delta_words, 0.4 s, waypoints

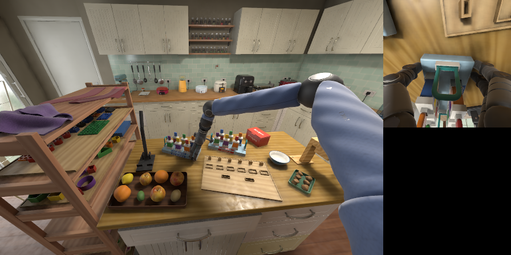R 29 606 710, -23 97 9, -35 0 -94, 114, tips 0 -69 178, 15 68 179, -15 68 179. Base. Head -5 30. Camera 640, 0 50 87, 100 0 0

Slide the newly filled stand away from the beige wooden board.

R down 6 near 1 tipaway 0 open 15t500492498i500507498m500507498 B500500500 E501500
